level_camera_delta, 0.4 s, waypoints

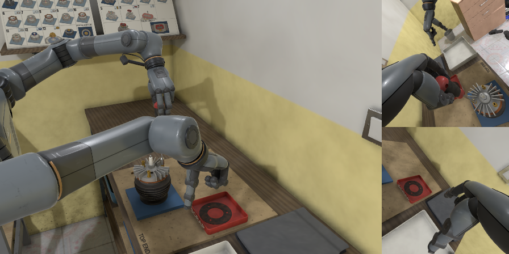R 27 454 600, 0 100 0, 68 0 73, 71, tips 17 -13 122, 29 105 124, 6 43 74, -13 40 66. L -105 386 933, 0 100 1, -47 -1 88, 25, tips 16 -26 123, 26 -70 125, 6 -65 124, -13 -42 57. Base. Camera 738, -1 43 90, 100 2 0

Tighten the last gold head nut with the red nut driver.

R500500499500500500500t500500500i500500500m500500500r500500500 L500500498499574501503t500501500i500498500m500499500r500500500 B500500500
